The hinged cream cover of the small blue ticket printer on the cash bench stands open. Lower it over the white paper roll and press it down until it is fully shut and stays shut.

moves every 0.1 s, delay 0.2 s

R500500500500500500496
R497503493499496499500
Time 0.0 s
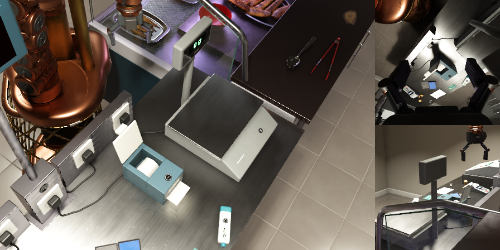C556 R475713465500600500598500518096e420655481

R493508483496491498491
R489513472495487496500
R487517465494485496495
R485519459494484495500
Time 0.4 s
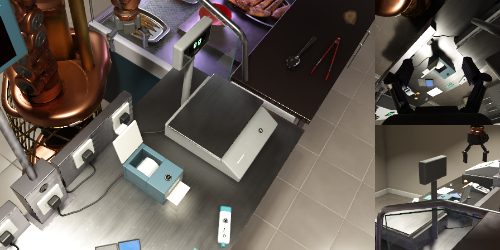C556 R473715460502600497597499526087e418655480

R485522458493484495493
R486523459493484495500
R487524460493483495494
R489528461493483496500
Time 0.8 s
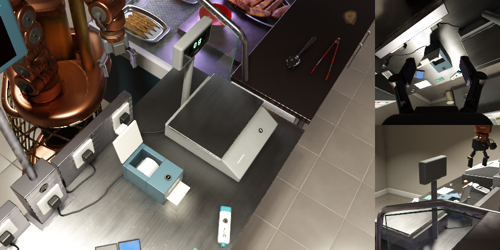C556 R467724444510599490588496548077e408657474

R491529462493484495500e479513473
R493531466493484495500e481515473
R496532470493484495500e484516477
R500530478493486496500e490516482
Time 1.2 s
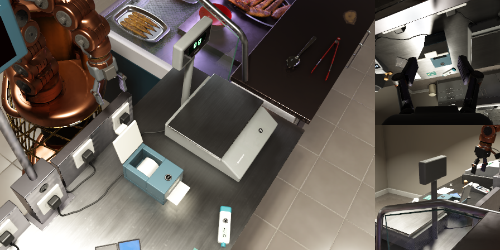C556 R462736428519597484574497567073e399661464

R503525486494487496500e494514486
R504516493496491497500
R501507498
R500502500
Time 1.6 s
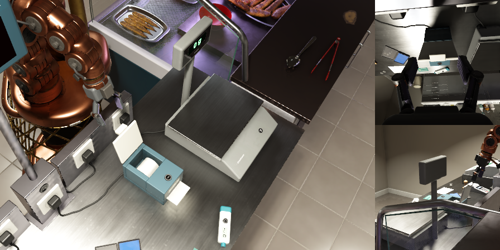C556 R462748420527594481558500581073e394668456

hold
hold
R504508497500500500490
R508515495500500500480
R510519493
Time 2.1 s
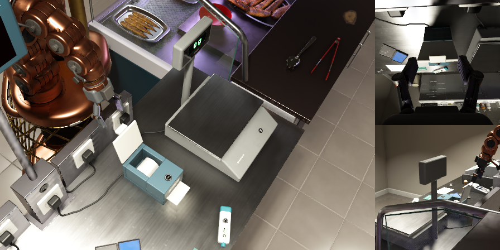C556 R462749419528594480557500582073e393669455

R510517494500500500481
R509513494
R507510496
hold
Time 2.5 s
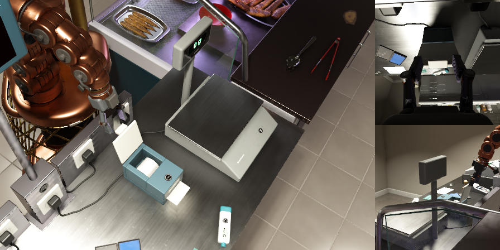C556 R465756417528594481557500582051e399671452

R500502500
R499500500500500499490
hold
R500500500500500500500
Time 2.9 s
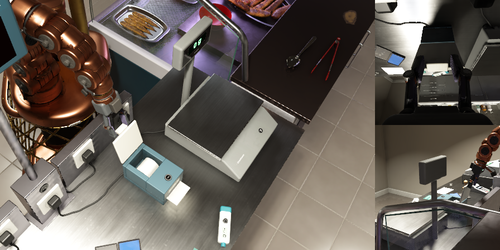C556 R467758416528594481557500582048e401672451

hold
R501499499
R507497496
R515495491
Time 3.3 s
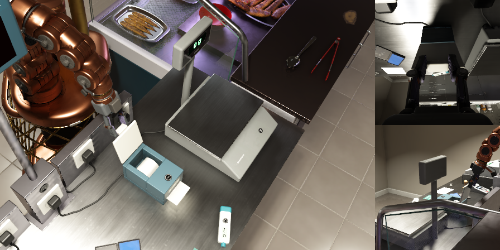C556 R467759416528594481557500582040e401672451

R523495486
R528497482
R533501479
R534506479
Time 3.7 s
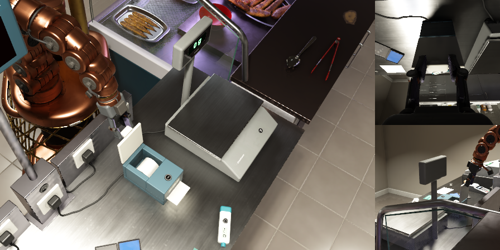C556 R472757412527594481557500582040e406672448

R533512479
R531518480
R528523482
R525527484
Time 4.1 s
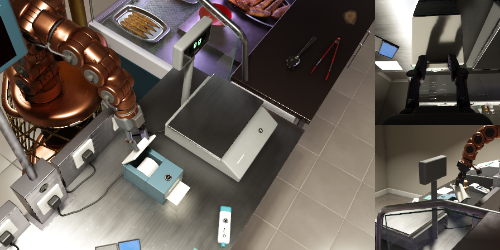C556 R486760403527594481557500582040e420676440

R519528488
R515529490
R509525494
R505521496500500499506
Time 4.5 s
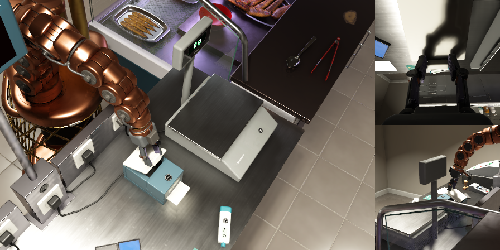C556 R496771396527594481557500582040e432684434

R503516498
R501514499500500500500
R500512500
R500514500
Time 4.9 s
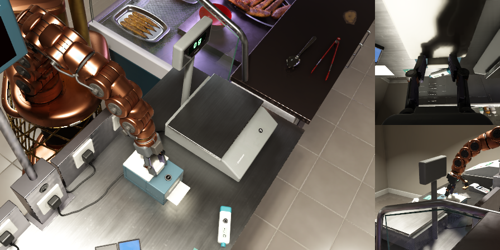C556 R499780393528594481557499582045e436690431

R500500500
hold
hold
R500501500
